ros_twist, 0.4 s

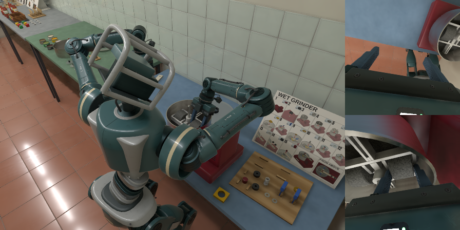R 369 -70 176, -38 8 -92, -20 -98 0, 55. L 360 249 353, -1 0 -100, -18 -98 0, 110. Base. Camera -360 -504 952, 59 48 -65, 60 -80 -4

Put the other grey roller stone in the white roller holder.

right_twist: {linear: {x: -0.002, y: 0.000, z: 0.007}, angular: {x: 0.00, y: 0.01, z: 0.01}}
right_gripper: {position: 0.055}
left_twist: {linear: {x: 0.000, y: 0.000, z: 0.000}, angular: {x: 0.00, y: 0.00, z: 0.00}}
left_gripper: {position: 0.110}
cmd_vel: {linear: {x: 0.000, y: 0.000}, angular: {z: 0.000}}
